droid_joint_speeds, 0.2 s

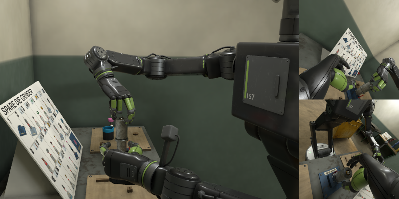R joints 77 55 -68 85 120 -99 -84, 437 -267 160, -2 0 -100, -48 87 1, 50, tips 15 14 124, 24 79 126, 7 80 125, -10 40 66, -21 39 60. L joints 37 34 -52 97 123 -19 17, 500 -25 162, -18 -98 0, -98 18 0, 25, tips 15 -19 124, 15 -74 125, 7 -43 74, -10 -40 66, -21 -39 59. Torso joints 443. Base. Camera 651 617 415, -33 -92 -20, -94 33 2

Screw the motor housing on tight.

[0.00, -0.02, 0.00, -0.01, 0.00, -0.02, -0.04, 0.47, 0.000, 0.000, 0.000, 0.000, 0.000, 0.000, 0.000, 0.000, 0.000, 0.000, 0.000, 0.000, 0.000, 0.000, 0.000, 0.00, 0.00, 0.01, 0.00, 0.00, -0.01, -0.01, 0.75, 0.000, 0.000, 0.000, 0.000, 0.000, 0.000, 0.000, 0.000, 0.000, 0.000, 0.000, 0.000, 0.000, 0.000, 0.000, 0.000, 0.000, 0.000, 0.00]
